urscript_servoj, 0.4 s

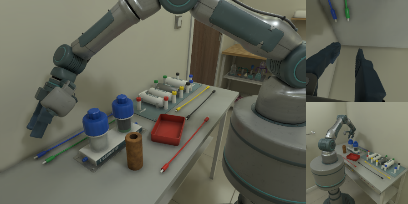R joints -54 57 68 50 42 -77, 384 711 157, -21 59 -78, -98 -16 14, 44. Torso joints 224. Base. Camera -206 664 508, 75 -48 -46, -54 -84 0
servoj([-0.9477, 0.9948, 1.1915, 0.8758, 0.7303, -1.3490])
rq_move(130)
set_torso([0.224])
set_base([0.000, 0.000, 0.0000])

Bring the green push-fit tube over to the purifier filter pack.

servoj([-0.9483, 0.9906, 1.1934, 0.8736, 0.7315, -1.3457])
set_torso([0.202])
